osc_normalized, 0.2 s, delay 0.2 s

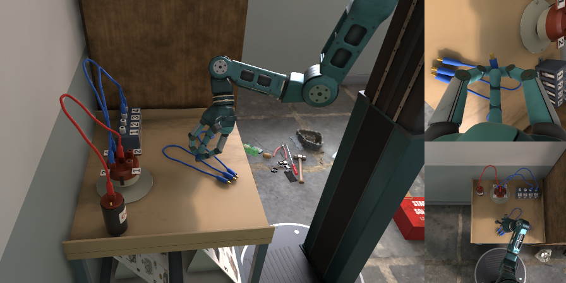R 445 -90 74, 47 8 -88, 49 -85 19, 9, tips 0 -13 152, 11 6 149, 12 -7 130. Base. Camera 659 632 705, -26 -74 -62, -96 29 5

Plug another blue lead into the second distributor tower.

[-0.007, -0.054, 0.109, -0.109, -0.162, 0.096, 0.93, 0.000, 0.000, 0.000, 0.000, 0.000, 0.000, 0.000, 0.000, 0.000, 0.000, 0.000, 0.000]
